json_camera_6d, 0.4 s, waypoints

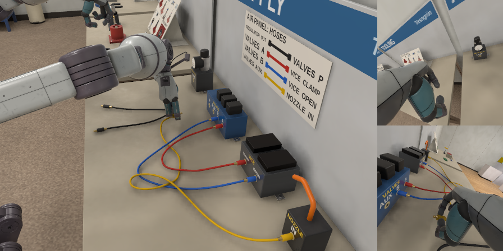R -51 -32 1184, 15 83 53, 2 54 -84, 0, tips 23 43 133, 32 69 135, 9 56 78. L -376 -421 1327, 1 83 56, -66 43 -62, 13, tips 24 -35 133, 26 -82 135, 8 -54 93. Base. Camera 678, -1 -83 -56
{"right": {"position": [-0.051, -0.032, 1.184], "rotation": [0.989, -0.135, -0.065, 0.018, 0.536, -0.844], "gripper": 0.000, "thumb": [0.023, 0.043, 0.133], "index": [0.032, 0.069, 0.135], "middle": [0.009, 0.056, 0.078]}, "left": {"position": [-0.376, -0.421, 1.327], "rotation": [0.752, 0.363, -0.551, -0.659, 0.430, -0.617], "gripper": 0.013, "thumb": [0.024, -0.035, 0.133], "index": [0.026, -0.082, 0.135], "middle": [0.008, -0.054, 0.093]}, "base": [0.000, 0.000, 0.000]}

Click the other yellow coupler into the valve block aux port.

{"right": {"position": [-0.051, -0.032, 1.184], "rotation": [0.989, -0.130, -0.068, 0.012, 0.534, -0.845], "gripper": 0.000, "thumb": [0.027, 0.050, 0.130], "index": [0.029, 0.062, 0.131], "middle": [0.009, 0.056, 0.078]}, "left": {"position": [-0.377, -0.421, 1.327], "rotation": [0.752, 0.362, -0.551, -0.659, 0.430, -0.617], "gripper": 0.013, "thumb": [0.024, -0.034, 0.134], "index": [0.026, -0.082, 0.136], "middle": [0.008, -0.054, 0.093]}, "base": [0.000, 0.000, 0.000]}
